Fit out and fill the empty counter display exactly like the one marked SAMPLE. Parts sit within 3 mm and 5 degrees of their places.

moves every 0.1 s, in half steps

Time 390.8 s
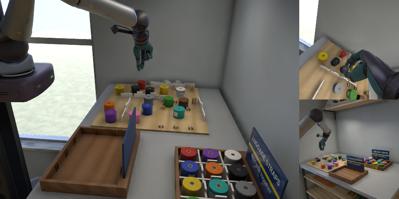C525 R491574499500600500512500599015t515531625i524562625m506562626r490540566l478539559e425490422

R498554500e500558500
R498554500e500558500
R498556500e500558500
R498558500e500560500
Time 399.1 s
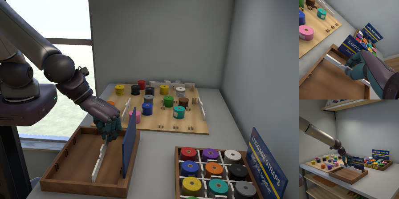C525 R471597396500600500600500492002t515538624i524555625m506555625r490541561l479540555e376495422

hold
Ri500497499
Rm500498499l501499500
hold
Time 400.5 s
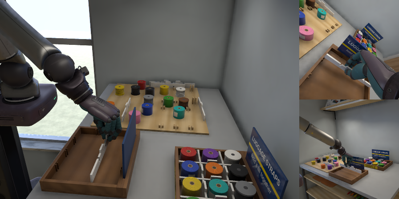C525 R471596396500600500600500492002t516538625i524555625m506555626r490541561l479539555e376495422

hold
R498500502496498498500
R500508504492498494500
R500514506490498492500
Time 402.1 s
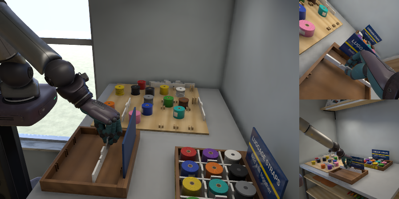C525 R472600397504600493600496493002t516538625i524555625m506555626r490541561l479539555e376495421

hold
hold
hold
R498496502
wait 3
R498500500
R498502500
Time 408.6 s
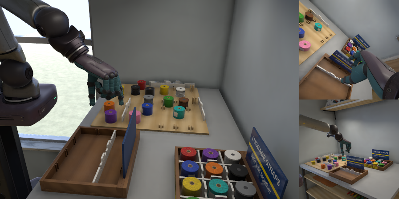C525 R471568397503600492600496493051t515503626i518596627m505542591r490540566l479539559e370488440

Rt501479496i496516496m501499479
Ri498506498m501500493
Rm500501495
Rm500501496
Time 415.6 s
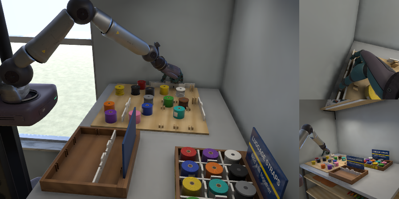C525 R533603541505585552600499491062t515493624i515596625m506544574r490540566l479539559e437514477

Rt500506501i500494501l501500497
Rm500500497r500500497l501500497
Rm500500497r500500497l501500498
Rm500500497l500501498
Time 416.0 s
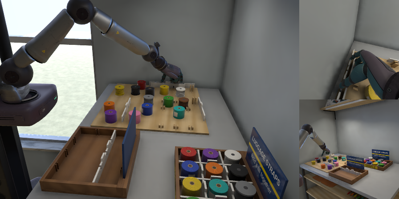C525 R533603541505585552600499491060t515495625i515596625m506544570r490540562l479539556e437514477

Rm500500497r500501498
hold
Rm500500498r499501498l500501499
R498488498
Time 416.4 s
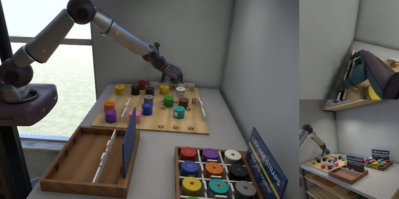C525 R533603541505585552600499491060t515495625i515595625m506544567r490541560l479540554e437514477

R498472498t500506501i501494501
R498448498
R498422498
R492400490
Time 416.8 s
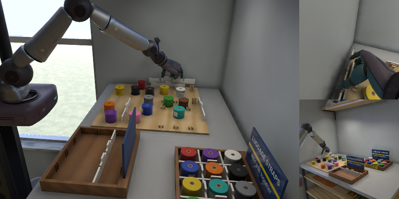C525 R533595541505585552600499491059t515495625i516595626m506544566r490541559l478541554e435512476

R484386476500502500500
R465394450500506500500
R443418421500512500500
R425450399500520500500
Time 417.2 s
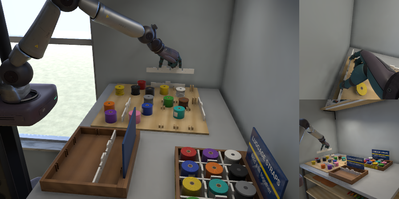C525 R527580534508585552599499487060t515495625i516595626m506544566r490541559l478541554e426503471

R412476381500528500500
R408494377500536500500
R406504375500542502500
R406508375500544502500
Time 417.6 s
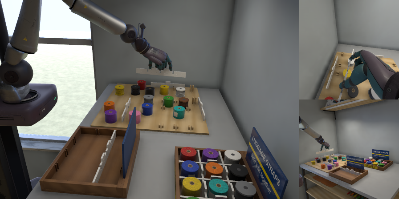C525 R514579515517585550595499469060t515495625i516595626m506544566r490541559l478541554e408492471

R406508373500546500500
R410508377500544500500
R416508387500542500500
R423508395502540500500e418486523
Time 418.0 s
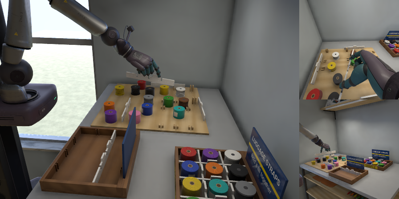C525 R500580497528585545585499448060t515495625i516595626m506544566r490541559l478541554e391487476

R429508401500538500500e426490521
R431508403500536500500e432494519
R433508405500536500500e436496523
R431508401500536500500e438500525
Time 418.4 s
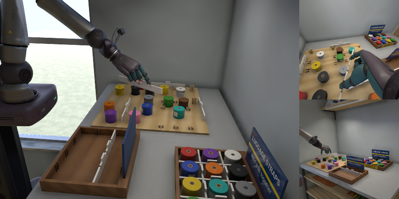C525 R490582482536585539574499432060t515495625i516595626m506544566r490541559l478541554e380486479

R430508393500538500500
R430508383498542500500
R430508373498544500500t501506501i499494500
R432508365498546500500
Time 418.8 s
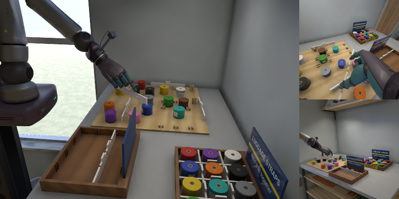C525 R479584465543585530557499418060t515495624i515595625m506544566r490541559l478541554e372486484

R436508361500546500500
R442510357500546500500
R448510357500548500500
R452510355498548500500
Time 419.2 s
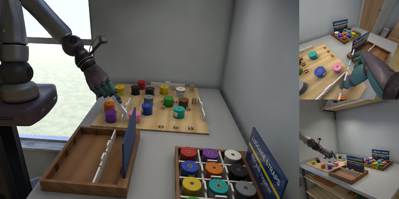C525 R470585442550585518535499407060t516495624i515595625m506544566r490541559l478541554e371487489

R454512357500548500500
R456512355500546500500
R458512355500546500500
R460512357498544500500
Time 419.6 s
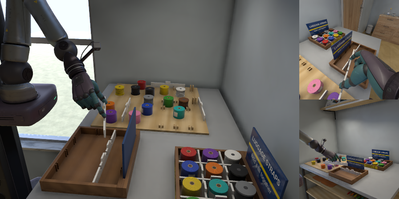C525 R463587420553585506511499401060t516495624i515595625m506544566r490541559l478541554e380488490

R460512361498540500500
R462514369498532502500
R464514378500524500500
R469518394500516500500
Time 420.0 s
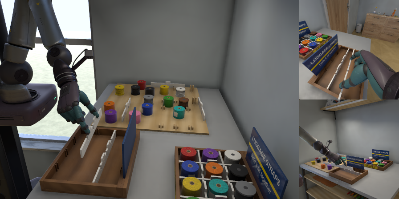C525 R458589400552585496495499400060t516495624i515595625m506544566r490541559l478541554e392489486

R473520412500512500500t499505501i501494501
R481524436e560512469
R487528460
R492524480
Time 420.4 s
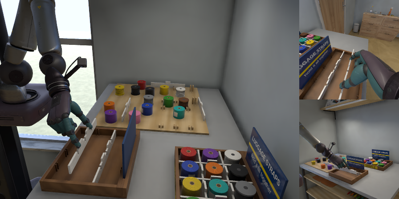C525 R455593390552585494491499400059t515495624i516594625m506544566r490541559l478541554e401490480

R496514492t500507501i500494501
hold
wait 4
R498500500
hold
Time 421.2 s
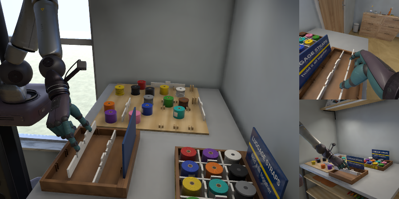C525 R454595390552585494491499400059t514495624i515595625m506544566r490541559l478541554e404492480

hold
Rt501506501l501499500
hold
hold
Rr500501500
Rl501499500
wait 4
R500504500500504500500
R500506498500506500500
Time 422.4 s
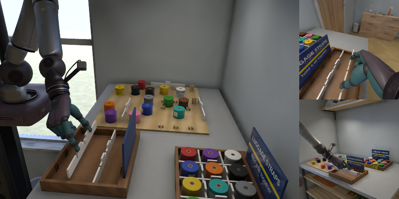C525 R454595390552585494490499401059t515495624i515595625m506544566r490542559l479539554e405492480

R500506498
hold
hold
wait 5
R498498498500502500500
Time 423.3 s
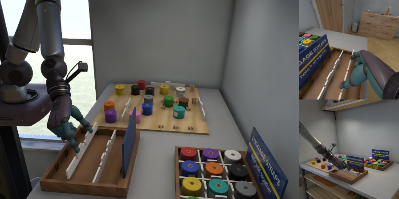C525 R454596389552585493488499401059t515495624i515595625m506544566r490542559l479539554e407493481

R498500498
R498502498
R498506500
R498508500
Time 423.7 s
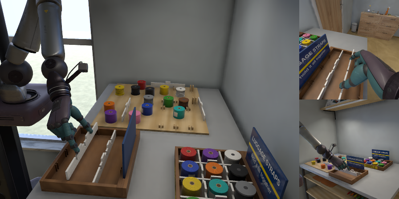C525 R454596389552585492487499401059t515495624i515595625m506544566r490542559l479539554e407493481

R498510500
R498510500
hold
hold
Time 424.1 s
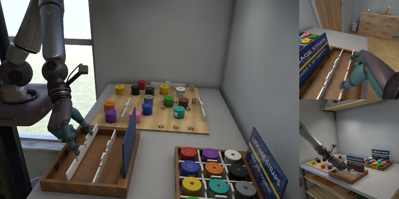C525 R454598389552585492487499401059t515495624i515595625m506544566r490542559l479539554e410495482

hold
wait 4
R498508498
R500518498
R500526498502500500500
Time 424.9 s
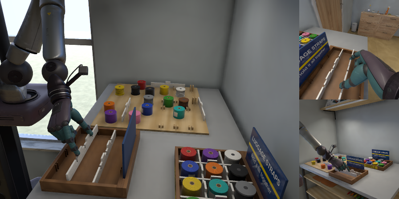C525 R454599389552585492487499401059t515495624i515595625m506544566r490542559l479539554e412496482

R500526500
R498522500
R498516500
hold
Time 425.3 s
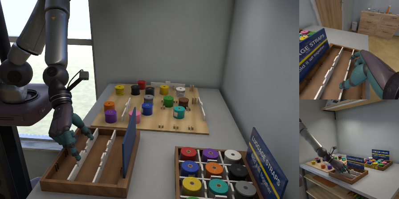C525 R455602389551585493487499401060t515495624i515595625m506544566r490542559l479539554e416498482

hold
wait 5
Rt500503501i500497501
Rt499500500i500499500
Rt500498500i500502500
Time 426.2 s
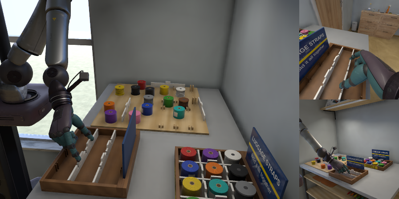C525 R455603389552585493487500401060t515494624i515595625m506544566r490542559l479539554e417499482

Rt500495499i500504500
Rt500493498i500510498m500500502r500500502l500500501
Rt500496499m500500505l500500503
Ri500505499m500500506l500500503
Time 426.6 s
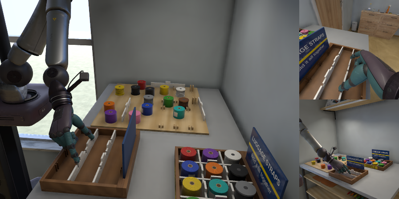C525 R455603389551585493487499401071t515488623i515605624m506544570r490542561l479539556e417499482

Ri500501500m500500505r500500502l500500503
Rt500501500r500500502l500500503
Rr500500502l500500502
R498492498m500500501r500500502
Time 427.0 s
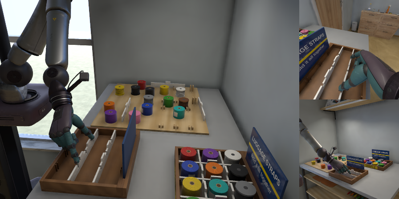C525 R455603389551585493487499401070t515489623i515605624m506544574r490542563l478539559e417499482

R498478498
R498462498r500499501
R498448500r500499501
R498444500
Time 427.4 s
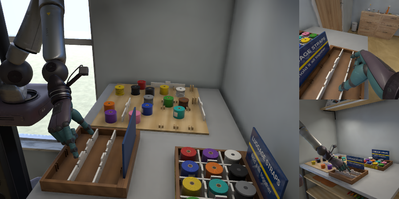C525 R455597389551585493487499401070t515489623i515605624m506543574r490541565l478539559e411495481

R498450500r500499501
R498464498
R498478498
hold
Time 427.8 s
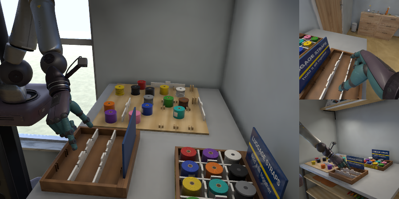C525 R455592389551585493487499401070t515489623i515605624m506543574r490540566l478539559e400490479

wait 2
R498500500
hold
Rm500500501
Ri502500500m499501511
Rt500499500i505501500m499510532
